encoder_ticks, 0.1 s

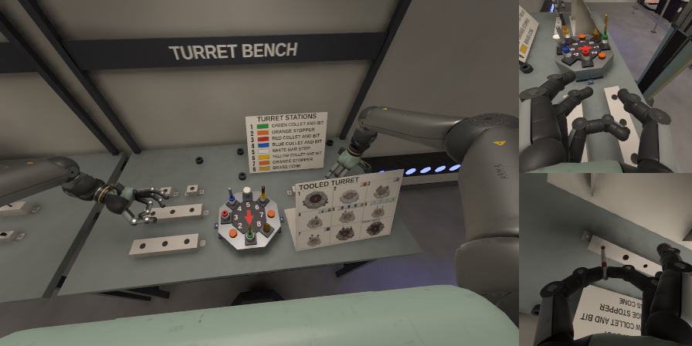R joints 93 42 -123 60 -63 19 -10, 612 -429 117, -2 5 -100, -52 85 5, 2, tips 0 -11 129, 23 80 144, 0 8 130, -23 86 142. L joints 89 64 -121 77 -59 69 90, 446 329 198, -22 -86 -46, -97 26 -1, 36, tips 0 28 145, 23 -51 147, 0 -26 146, -23 22 97. Torso joints 848. Base. Head -5 50. Camera 133 -6 750, 64 -6 -77, -9 -100 0
3101,2529,653,2734,1330,2265,1937,2,0,-11,129,23,80,144,0,8,130,-23,86,142,3063,2777,677,2925,1380,2828,3069,36,0,28,145,23,-51,147,0,-26,146,-23,22,97,848,0,0,2048,1992,2617

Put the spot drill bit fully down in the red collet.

3177,2545,647,2774,1269,2279,1938,0,0,6,115,23,78,145,0,-19,108,-23,88,140,3064,2777,676,2925,1379,2828,3069,36,0,28,144,23,-51,147,0,-26,146,-23,22,97,848,0,0,2048,1993,2617
